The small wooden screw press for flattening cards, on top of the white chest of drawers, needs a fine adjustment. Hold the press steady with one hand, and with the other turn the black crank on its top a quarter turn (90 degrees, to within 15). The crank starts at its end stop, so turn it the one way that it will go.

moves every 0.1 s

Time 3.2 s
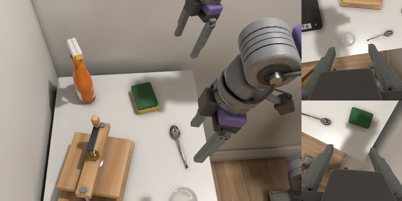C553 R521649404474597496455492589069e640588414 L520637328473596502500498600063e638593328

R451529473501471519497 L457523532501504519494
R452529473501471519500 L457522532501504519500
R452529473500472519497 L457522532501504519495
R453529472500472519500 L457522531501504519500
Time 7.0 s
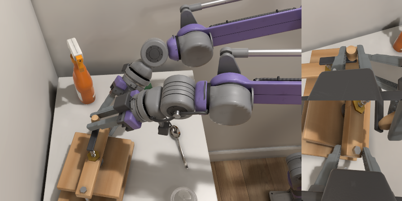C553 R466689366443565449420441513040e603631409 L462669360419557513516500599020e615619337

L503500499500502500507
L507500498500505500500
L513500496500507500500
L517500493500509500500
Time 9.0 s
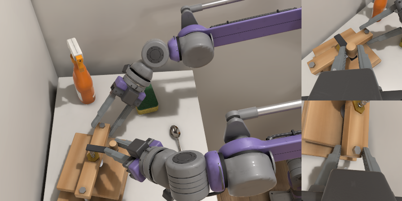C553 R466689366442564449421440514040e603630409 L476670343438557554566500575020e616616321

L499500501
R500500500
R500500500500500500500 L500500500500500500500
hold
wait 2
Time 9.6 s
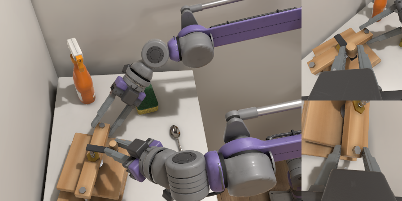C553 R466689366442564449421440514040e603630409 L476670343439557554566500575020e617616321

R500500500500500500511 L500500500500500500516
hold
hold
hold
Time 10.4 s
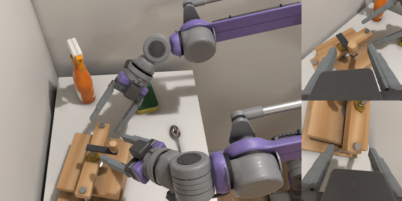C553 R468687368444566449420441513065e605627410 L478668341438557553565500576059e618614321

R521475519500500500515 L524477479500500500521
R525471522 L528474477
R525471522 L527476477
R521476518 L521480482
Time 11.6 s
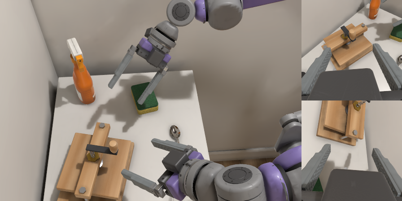C553 R482670381444566449420441513080e618606415 L493653328438557553565500576080e632599318

hold
hold
hold
hold
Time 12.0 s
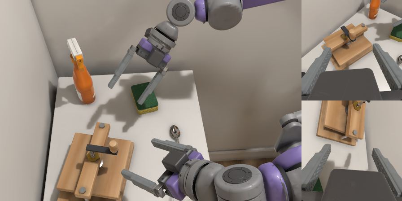C553 R482670381444566449420441513080e618606415 L493653328438557553565500576080e632599318

hold
hold
hold
hold
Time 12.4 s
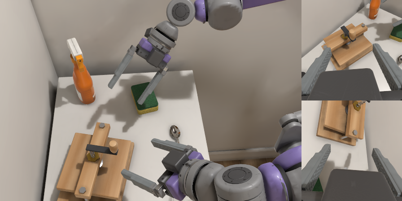C553 R482670381444566449420441513080e618606415 L493653328438557553565500576080e632599318

done
